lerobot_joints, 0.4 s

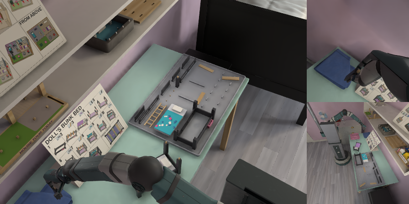R joints 81 56 74 12 8, 189 -701 228, 9 0 -100, 4 -100 0, 5, tips 15 33 123, 16 60 125, 6 45 63. Torso joints 757. Base. Camera 497 14 1508, -53 -39 -75, -58 81 -1
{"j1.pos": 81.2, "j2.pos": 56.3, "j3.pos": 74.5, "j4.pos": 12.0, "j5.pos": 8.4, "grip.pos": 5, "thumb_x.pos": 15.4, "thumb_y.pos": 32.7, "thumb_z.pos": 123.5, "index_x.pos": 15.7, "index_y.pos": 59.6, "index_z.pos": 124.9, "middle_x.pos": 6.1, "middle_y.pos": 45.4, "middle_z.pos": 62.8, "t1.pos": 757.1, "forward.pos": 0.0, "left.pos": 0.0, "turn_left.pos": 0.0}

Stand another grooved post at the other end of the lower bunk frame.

{"j1.pos": 82.0, "j2.pos": 55.7, "j3.pos": 76.2, "j4.pos": 10.9, "j5.pos": 8.4, "grip.pos": 0, "thumb_x.pos": 16.5, "thumb_y.pos": 46.4, "thumb_z.pos": 119.3, "index_x.pos": 18.7, "index_y.pos": 45.5, "index_z.pos": 119.9, "middle_x.pos": 6.0, "middle_y.pos": 44.9, "middle_z.pos": 63.1, "t1.pos": 757.2, "forward.pos": 0.0, "left.pos": 0.0, "turn_left.pos": 0.0}
